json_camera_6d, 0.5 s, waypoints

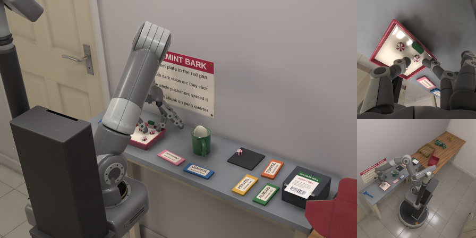R -106 32 1911, 7 93 36, 99 -11 9, 29, tips 0 -27 176, 30 113 166, 0 25 178, -30 114 166. Camera 1049, -5 -86 -51
{"arm": {"position": [-0.106, 0.032, 1.911], "rotation": [-0.121, -0.348, 0.930, 0.990, -0.106, 0.089], "gripper": 0.029, "thumb": [0.000, -0.027, 0.176], "index": [0.030, 0.113, 0.166], "middle": [0.000, 0.025, 0.178], "ring": [-0.030, 0.114, 0.166]}}

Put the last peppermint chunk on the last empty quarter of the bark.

{"arm": {"position": [-0.055, -0.005, 1.861], "rotation": [0.120, -0.418, 0.901, 0.992, 0.019, -0.123], "gripper": 0.031, "thumb": [0.000, -0.029, 0.176], "index": [0.030, 0.124, 0.157], "middle": [0.000, 0.025, 0.178], "ring": [-0.030, 0.125, 0.157]}}
